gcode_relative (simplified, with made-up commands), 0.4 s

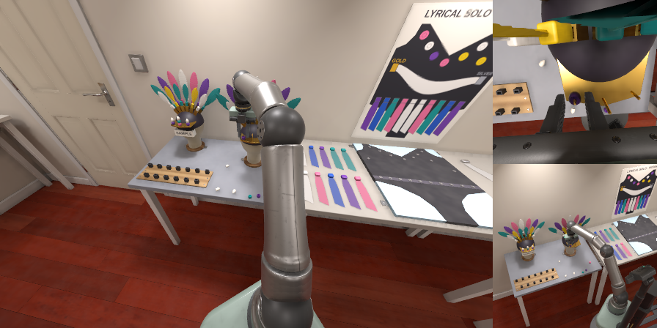R 608 -180 230, 0 0 -100, -59 -80 0, 27. Base. Head -27 40. Camera 8 111 612, 68 -35 -64, -45 -89 0

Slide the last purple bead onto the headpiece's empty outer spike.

G91 G1 X-20.7 Y2.2 Z38.1 A0.0 B0.0 C0.0 S31.7
